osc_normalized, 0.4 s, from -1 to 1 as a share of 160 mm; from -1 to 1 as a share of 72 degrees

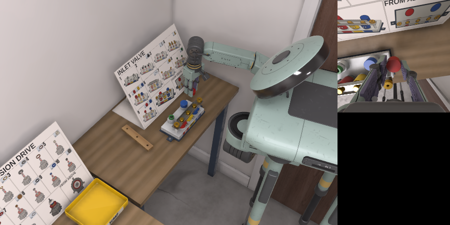R 519 -314 854, 0 -1 -100, -42 -91 1, 32. Base. Camera 175 967 2178, 22 -63 -75, -94 -35 2

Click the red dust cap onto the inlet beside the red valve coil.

[0.135, 0.542, 0.110, 0.003, -0.002, 0.080, 0.67, 0.000, 0.000, 0.000]
